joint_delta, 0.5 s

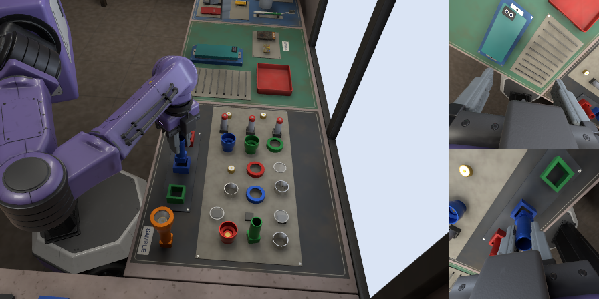R joints 135 95 40 139 49 109 -106, 337 -321 98, -1 0 -100, -90 -43 0, 24. L joints 137 -3 25 70 8 -83 50, 581 82 230, 0 0 -100, 0 -100 0, 94. Torso joints 682. Base. Camera 224 -873 722, 26 60 -75, 94 -35 4

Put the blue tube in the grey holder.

R475491459488490429533492
